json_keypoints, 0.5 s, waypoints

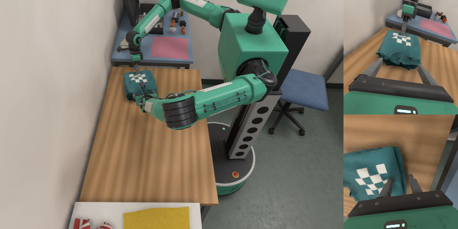R 607 -243 62, -2 15 -99, 20 -97 -16, 45. L 553 12 101, 17 -86 -48, -98 -20 1, 100. Base. Camera 499 923 999, -8 -64 -76, -100 6 5
{"right": {"points": [609.8, -261.4, 180.1, 600.7, -211.4, 66.7, 613.5, -274.5, 56.5]}, "left": {"points": [533.1, 115.4, 158.1, 494.6, 0.2, 101.1, 612.0, 23.8, 100.0]}, "base": [0.0, 0.0, 0.000]}

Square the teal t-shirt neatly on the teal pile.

{"right": {"points": [608.9, -253.6, 180.5, 601.3, -210.8, 65.2, 612.5, -265.8, 57.9]}, "left": {"points": [533.2, 115.4, 158.1, 494.6, 0.2, 101.1, 612.1, 23.8, 100.0]}}
